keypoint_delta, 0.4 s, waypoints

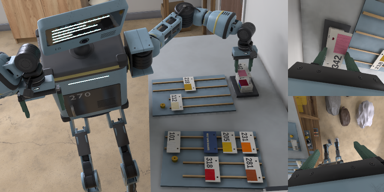R -408 725 939, 0 100 0, -97 0 -24, 110. L 410 975 1481, 0 100 1, -100 0 0, 55. Base. Camera 1088, -5 59 80, 100 9 0

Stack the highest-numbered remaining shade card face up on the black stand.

R500500500 L511512501508501500493501500 B500500500
